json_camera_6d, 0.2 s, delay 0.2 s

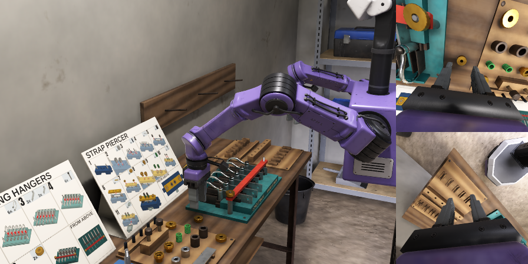R 410 -54 1953, -1 93 37, 48 33 -81, 38. L 0 225 1482, 2 95 32, -45 30 -84, 46. Base. Camera 759, -2 -95 -32
{"right": {"position": [0.410, -0.054, 1.953], "rotation": [0.876, -0.168, 0.452, 0.482, 0.330, -0.812], "gripper": 0.038}, "left": {"position": [0.000, 0.225, 1.482], "rotation": [0.891, 0.128, -0.435, -0.453, 0.296, -0.841], "gripper": 0.046}, "base": [0.000, 0.000, 0.000]}

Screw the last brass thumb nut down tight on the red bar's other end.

{"right": {"position": [0.410, -0.054, 1.954], "rotation": [0.876, -0.168, 0.452, 0.482, 0.330, -0.812], "gripper": 0.038}, "left": {"position": [0.000, 0.234, 1.485], "rotation": [0.890, 0.134, -0.435, -0.455, 0.295, -0.841], "gripper": 0.046}, "base": [0.000, 0.000, 0.000]}
